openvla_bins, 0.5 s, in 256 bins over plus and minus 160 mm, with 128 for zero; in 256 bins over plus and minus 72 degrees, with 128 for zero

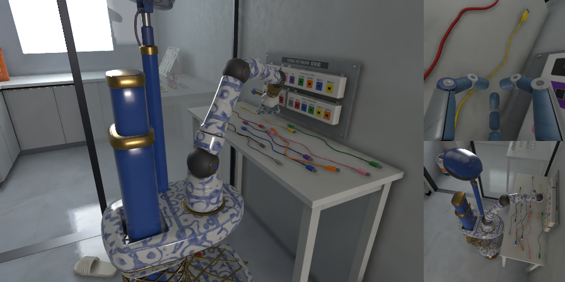R 285 -156 1393, -4 50 87, 82 -47 31, 22, tips 0 -19 133, 16 9 132, -16 10 133. Base. Camera 443, -1 -92 -39

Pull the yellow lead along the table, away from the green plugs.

129 128 130 128 127 128 39 128 128 128 128 128 128 128 128 128 128 128 128
